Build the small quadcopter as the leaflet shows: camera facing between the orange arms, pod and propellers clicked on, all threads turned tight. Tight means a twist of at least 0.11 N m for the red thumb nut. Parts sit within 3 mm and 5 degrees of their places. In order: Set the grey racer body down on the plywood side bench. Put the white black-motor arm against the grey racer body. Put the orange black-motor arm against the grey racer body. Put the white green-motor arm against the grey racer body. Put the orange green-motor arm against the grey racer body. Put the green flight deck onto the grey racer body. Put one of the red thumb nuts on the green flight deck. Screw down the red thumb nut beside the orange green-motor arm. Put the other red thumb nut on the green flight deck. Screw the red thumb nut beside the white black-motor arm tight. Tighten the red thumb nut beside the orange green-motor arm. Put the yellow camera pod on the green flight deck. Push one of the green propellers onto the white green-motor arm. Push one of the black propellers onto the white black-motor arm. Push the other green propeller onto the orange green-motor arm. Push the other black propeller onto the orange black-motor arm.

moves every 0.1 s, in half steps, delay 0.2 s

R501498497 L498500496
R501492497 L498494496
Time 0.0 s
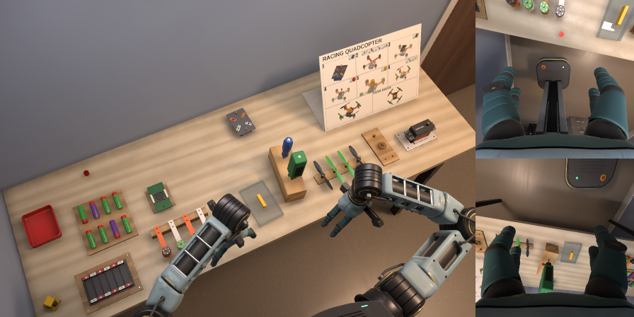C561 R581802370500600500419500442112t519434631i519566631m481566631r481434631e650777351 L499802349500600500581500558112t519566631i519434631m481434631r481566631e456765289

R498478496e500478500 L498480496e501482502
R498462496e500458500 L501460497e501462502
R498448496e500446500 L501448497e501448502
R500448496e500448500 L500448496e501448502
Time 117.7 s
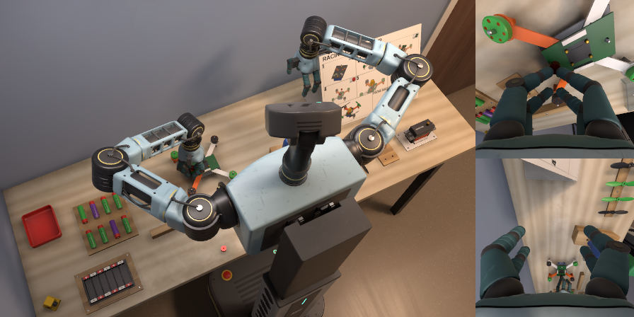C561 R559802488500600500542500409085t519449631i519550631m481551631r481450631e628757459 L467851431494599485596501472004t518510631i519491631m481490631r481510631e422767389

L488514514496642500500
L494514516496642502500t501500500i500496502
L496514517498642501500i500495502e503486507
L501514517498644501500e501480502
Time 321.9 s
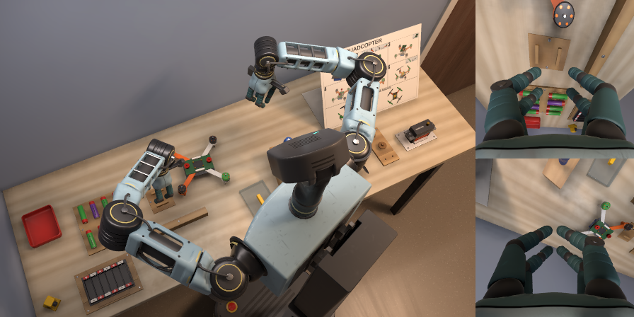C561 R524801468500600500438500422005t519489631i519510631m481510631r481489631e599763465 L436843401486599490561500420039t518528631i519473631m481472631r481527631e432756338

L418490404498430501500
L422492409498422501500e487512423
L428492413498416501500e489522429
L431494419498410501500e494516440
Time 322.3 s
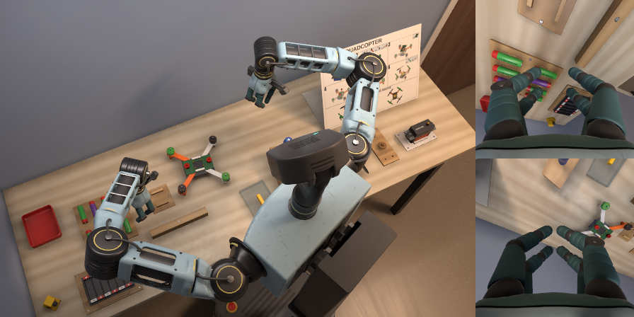C561 R524801468500600500438500422005t519489631i519510631m481510631r481489631e599763465 L423842386490599486583500444039t518528631i519473631m481472631r481527631e429755323

L434494422498406501500
L439494428498402501500
L442494431500400500500
L446496434500398500500
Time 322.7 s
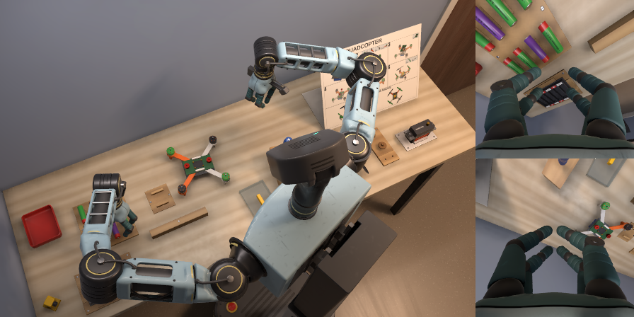C561 R524801468500600500438500422005t519489631i519510631m481510631r481489631e599763465 L411841373499598482600500493039t518528631i519473631m481472631r481527631e428757312

L447496436498398501500
L448496439497396499500
L452496442497394499500
L455498445500392500500
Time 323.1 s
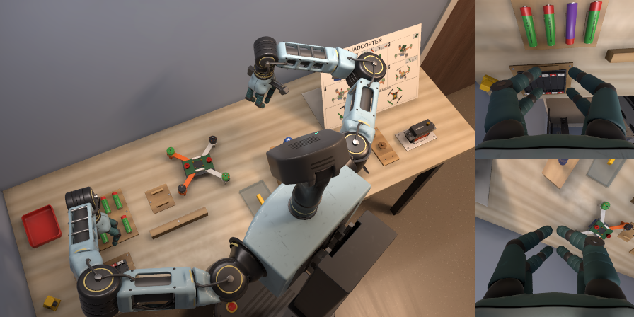C561 R524801468500600500438500422005t519489631i519510631m481510631r481489631e599763465 L402840362510598485587499550039t518528631i519473631m481472631r481527631e429759305

L458498446498390501500
L458498448500390500500
L461498449500388500500
L462500451500388500500
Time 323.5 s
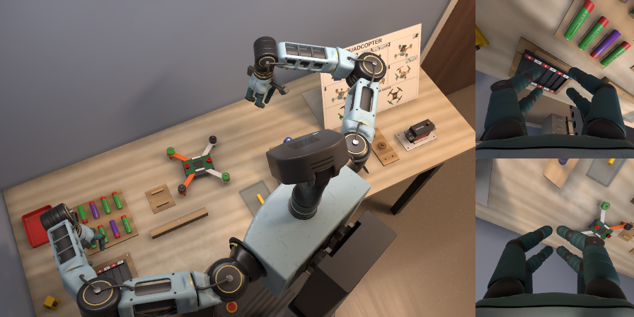C561 R524801468500600500438500422005t519489631i519510631m481510631r481489631e599763465 L393840352518598495532499595039t518528631i519473631m481472631r481527631e430761299

L463500453500388500500
L465500454499388498500
L466500456499386498500
L469500457499386498500
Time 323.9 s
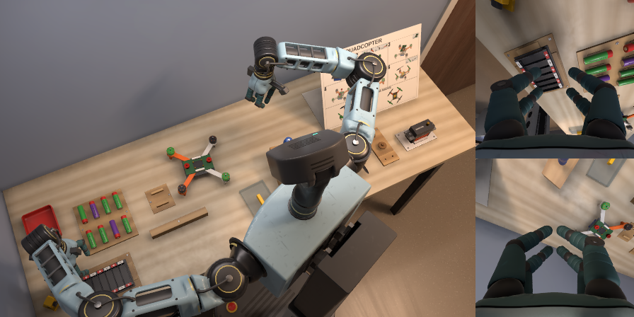C561 R524801468500600500438500422005t519489631i519510631m481510631r481489631e599763465 L387840345519598506476499597039t518528631i519473631m481472631r481527631e432763292

L471502458500384500500
L472502460500384500500
L473502462500384500500
L474502465500384500500
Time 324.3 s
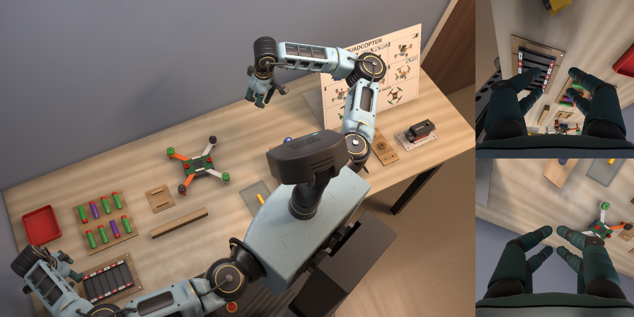C561 R524801468500600500438500422005t519489631i519510631m481510631r481489631e599763465 L382841339512598516421500561039t518528631i519473631m481472631r481527631e435764285

L474504465500384500500
L475504467500382500500
L478504468500382500500
L479506470500382500500
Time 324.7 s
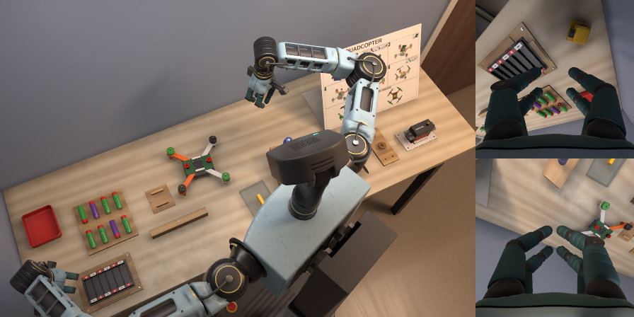C561 R524801468500600500438500422005t519489631i519510631m481510631r481489631e599763465 L376841332498598520401500490039t518528631i519473631m481472631r481527631e438766279

L479508470502382499500
L479510472503382501500
L480514474501382502500
L482520477501386502500
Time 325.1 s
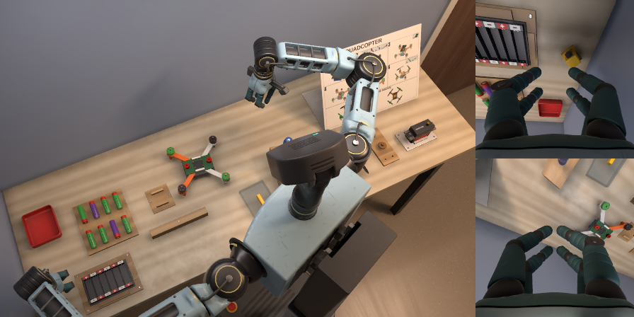C561 R524801468500600500438500422005t519489631i519510631m481510631r481489631e599763465 L372843327487598516424500435039t518528631i519473631m481472631r481527631e439766276

L483528481500396500500
L489542485500428500500
L497550493500460500500
L501540497
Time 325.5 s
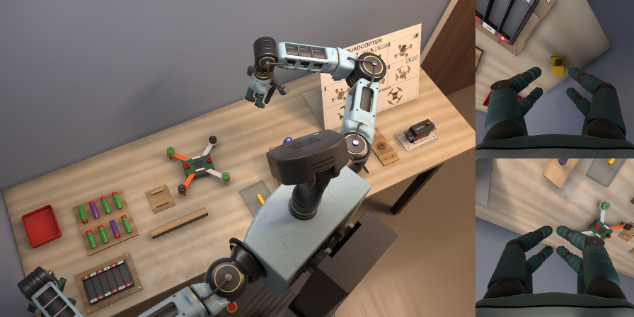C561 R524801468500600500438500422005t519489631i519510631m481510631r481489631e599763465 L368847324480598505477500403039t518528631i519473631m481472631r481527631e438767279

hold
hold
hold
hold
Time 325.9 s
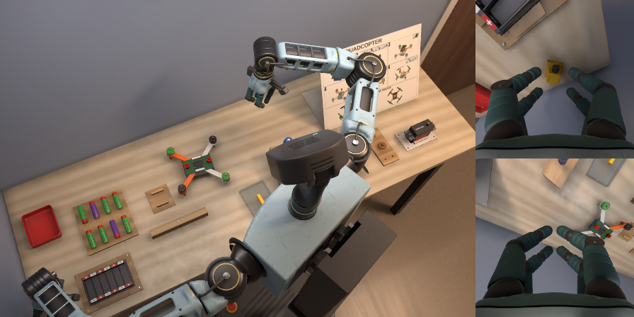C561 R524801468500600500438500422005t519489631i519510631m481510631r481489631e599763465 L368853323480598503488500401039t518528631i519473631m481472631r481527631e437768281

L502498499
hold
L503498501
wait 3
L505508502
L508518503
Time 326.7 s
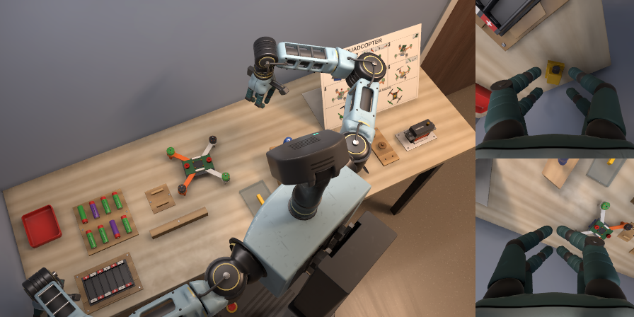C561 R524801468500600500438500422005t519489631i519510631m481510631r481489631e599763465 L368853323480598503488500401039t518528631i519473631m481472631r481527631e437768281

L508534503
L505542502
L504542500498500501500
L502532499
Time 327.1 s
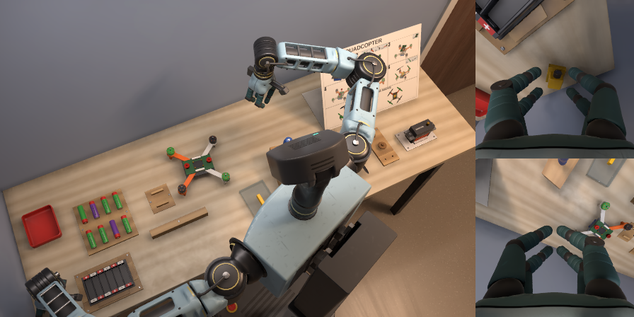C561 R524801468500600500438500422005t519489631i519510631m481510631r481489631e599763465 L369858324480598503488500401039t518528631i519473631m481472631r481527631e436769282

L502518499
hold
hold
hold
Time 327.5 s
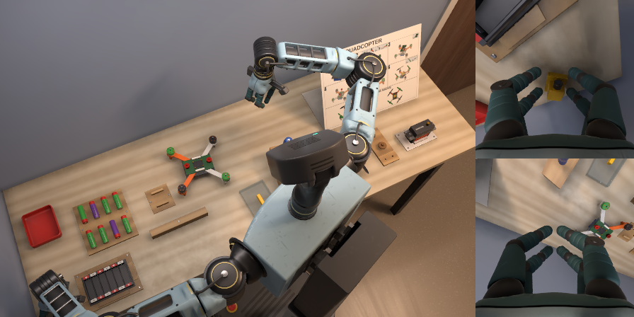C561 R524801468500600500438500422005t519489631i519510631m481510631r481489631e599763465 L369862324479598502488499401039t518528631i519473631m481472631r481527631e435770284

Lt500495500i500505500m500505500r500495500
hold
Lt500495500m500505500r500495500
Lt500494500i500505500m500505500r500495500
Lt500495500i500504500m500505500r500495500
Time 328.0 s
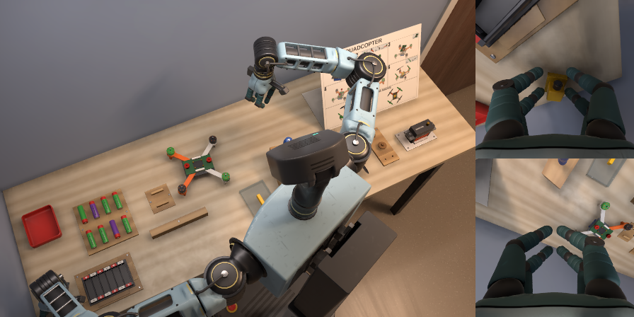C561 R524801468500600500438500422005t519489631i519510631m481510631r481489631e599763465 L369862324479598502488500401030t518523631i519477631m481477631r481523631e435770284

Lt500495500i500504500m500505500r500495500
Lt500494500i500504500m500505500r500495500
Lt500495500i500504500m500500499r500500499
Lt500494500i500504501r500501500
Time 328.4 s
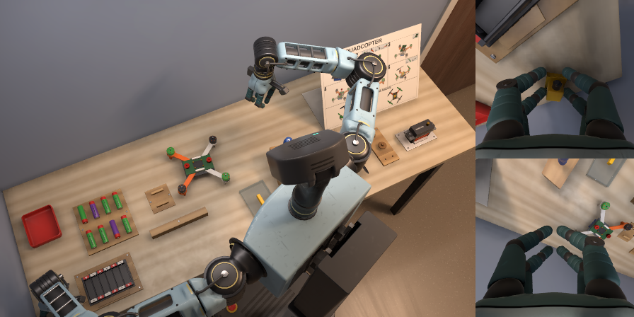C561 R524801468500600500438500422005t519489631i519510631m481510631r481489631e599763465 L369862324479598502488500401018t518516631i519482631m481480632r481520632e435770284

Lt500494499i500504500m500500499
Lt500494500i500505500
Lt500495500i500506500m500500501
Lt500496500i500505500m500499500r500499500
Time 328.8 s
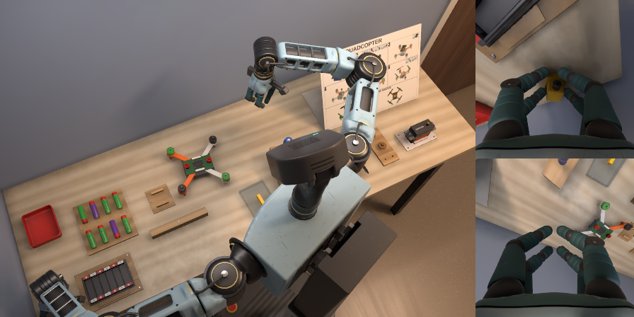C561 R524801468500600500438500422005t519489631i519510631m481510631r481489631e599763465 L369862324479598502488500401008t518510631i519485631m481479631r481521631e435770284

Lt500496500i500505500m500499500
Li500505500m500500499
Li500505500
Li500502499m500502499r500497499
Lt500495498i500507497m500508499r500491498
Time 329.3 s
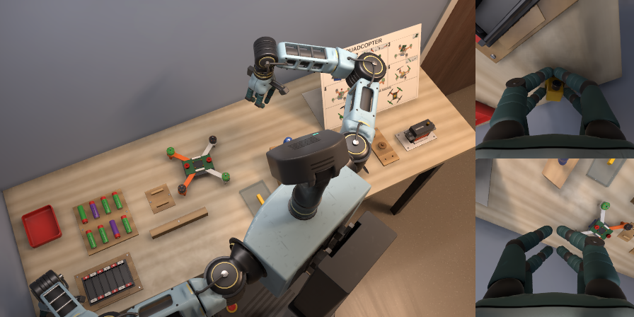C561 R524801468500600500438500422005t519489631i519510631m481510631r481489631e599763465 L369862324479598502488500401000t518505631i519491632m481478631r481521631e435770284

Lt500496498i500505497m500506499r500493498
hold
hold
hold
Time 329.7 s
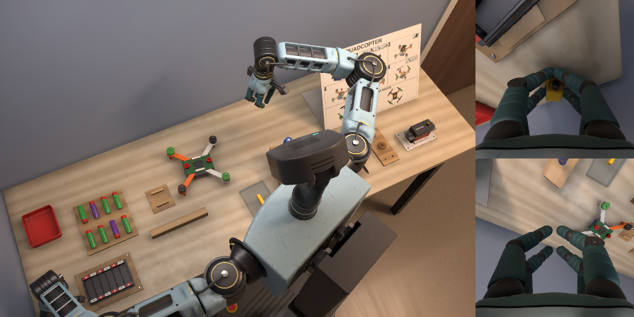C561 R524801468500600500438500422005t519489631i519510631m481510631r481489631e599763465 L369862324479598502488500401000t518505631i519492631m481480631r481519631e435770284

hold
hold
Li500504498
hold
Lt500498499
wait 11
Lt500498499
hold
hold
Li500503499
hold
hold
hold
Li500503498
hold
hold
hold
hold
Li500504499
hold
hold
L503494501
L502490506
L500488522
L500488537
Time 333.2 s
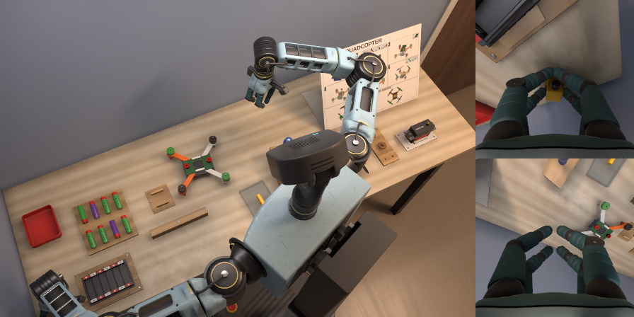C561 R524801468500600500438500422005t519489631i519510631m481510631r481489631e599763465 L369862324479598502488500401000t518505631i519492631m481480631r481519631e435770284

L498490555
L497492569e478498551
L496496582e478496561
L495498585e479498568
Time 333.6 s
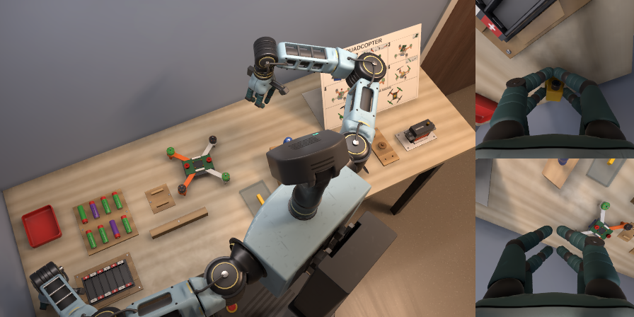C561 R524801468500600500438500422005t519489631i519510631m481510631r481489631e599763465 L368860332479598502488500401000t518505631i519492631m481480631r481519631e433770289

L496500582
L496502571
L499506555
L500508537
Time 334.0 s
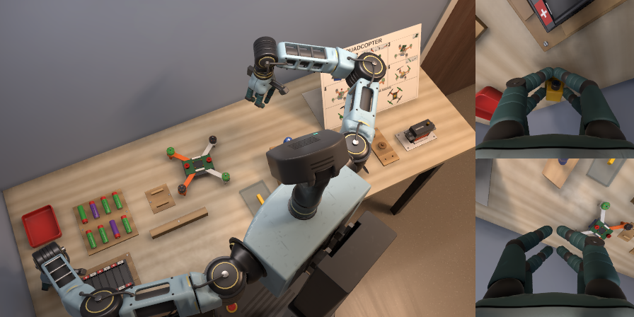C561 R524801468500600500438500422005t519489631i519510631m481510631r481489631e599763465 L367861345480598502488499401000t518505631i519492631m481480631r481519631e429770300

L502508519
L501506508t500499499
hold
hold
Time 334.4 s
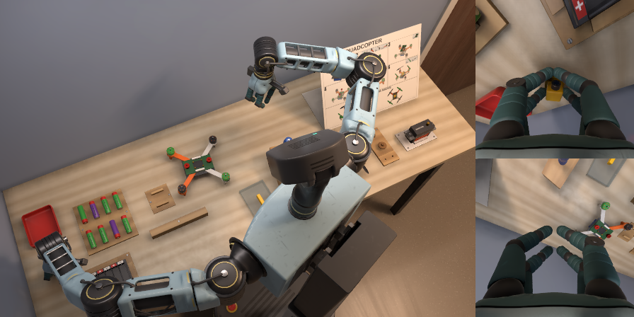C561 R524801468500600500438500422005t519489631i519510631m481510631r481489631e599763465 L367862350479598502488499401000t518505631i519492631m481480631r481519631e429771304

Lt500498499
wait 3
Lt500503500i500498499m500502499r500498499
Lt500514501i500488501m500497500r500504500
Lt500522501i500480501m500493500r500508500
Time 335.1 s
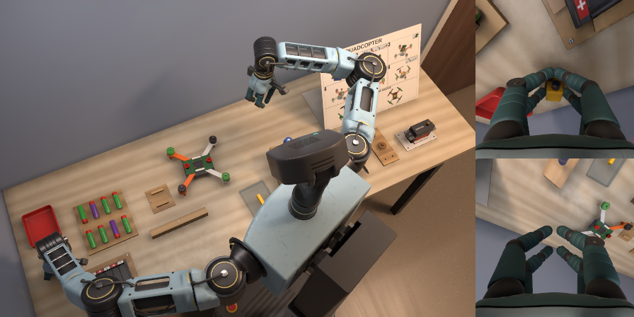C561 R524801468500600500438500422005t519489631i519510631m481510631r481489631e599763465 L367862350479598502488500401000t518506630i519492630m481480631r481519631e429771304

Lt500520500i500481501m500493500r500508500
Lt500512500i500488500
hold
hold
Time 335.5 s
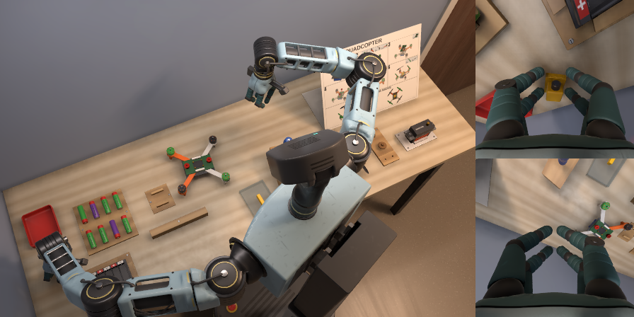C561 R524801468500600500438500422005t519489631i519510631m481510631r481489631e599763465 L367862350479598502488500401037t518527631i519473631m481473631r481526631e429771304

hold
Lt500499500
Li500501500
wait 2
L494498501500504500500
L486496502502508499500
L476494506501512497500
L470492506501516497500
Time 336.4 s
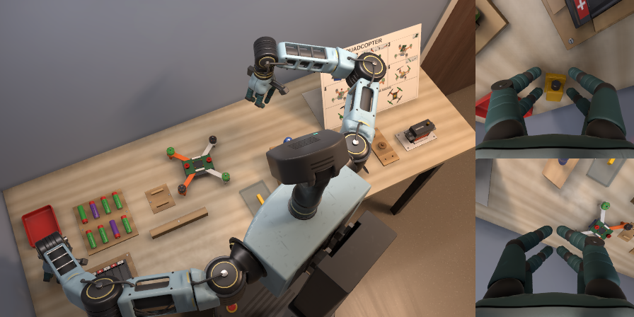C561 R524801468500600500438500422005t519489631i519510631m481510631r481489631e599763465 L366862351480598503486500401039t518527631i519473631m481472631r481528631e429772305

L466490506498516496500
L466492506498516496500
L472494505499514498500
L483496505
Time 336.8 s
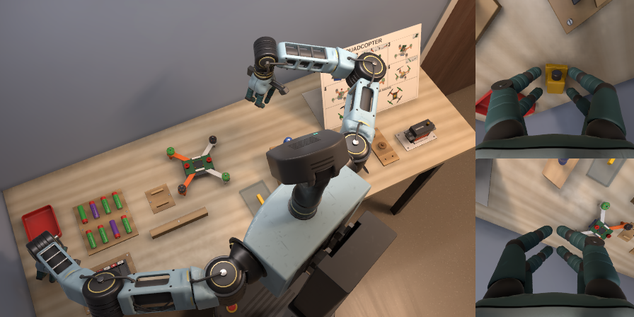C561 R524801468500600500438500422005t519489631i519510631m481510631r481489631e599763465 L361861352482598504478500402039t518527631i519473631m481472631r481528631e428774311

L492496501500506500500
hold
hold
L502498499
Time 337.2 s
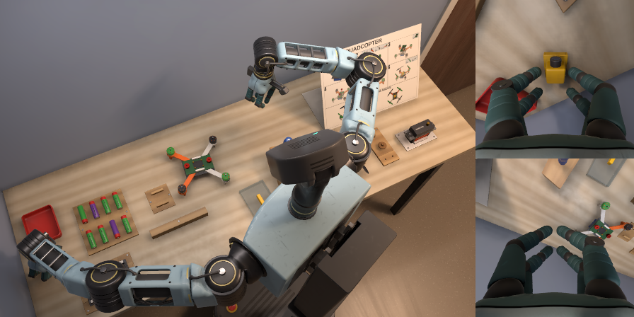C561 R524801468500600500438500422005t519489631i519510631m481510631r481489631e599763465 L357861352483598505473500404038t518527631i519473631m481472631r481528631e428776315

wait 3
Lt500495500i500505500m500505500r500495500
hold
Lt500495500i500505500r500495500
Lt500494500i500505500m500504500r500495500
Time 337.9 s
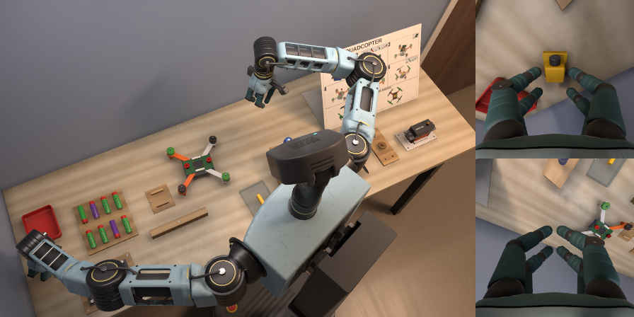C561 R524801468500600500438500422005t519489631i519510631m481510631r481489631e599763465 L357861353483598505473500404035t518525631i519474631m481474631r481526631e429777315

Lt500495500i500505500m500504500r500495500
Lt500494500i500505500m500504500r500495500
Lt500499500i500501500m500504500r500495500
Lm500504500r500495500
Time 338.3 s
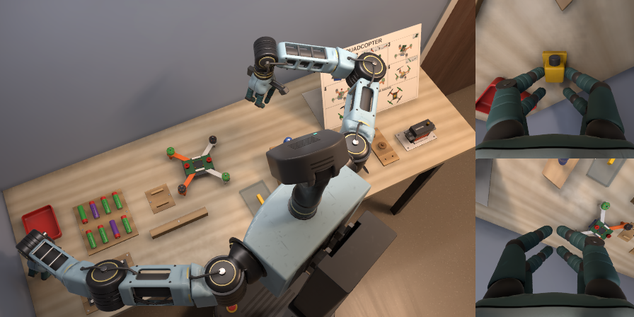C561 R524801468500600500438500422005t519489631i519510631m481510631r481489631e599763465 L357861353483598505473500404024t518519631i519479631m481479631r481520631e429776315

Lm500504500r500495500
Lm500504500r500495500
Lm500504500r500495500
Lm500504500r500495500
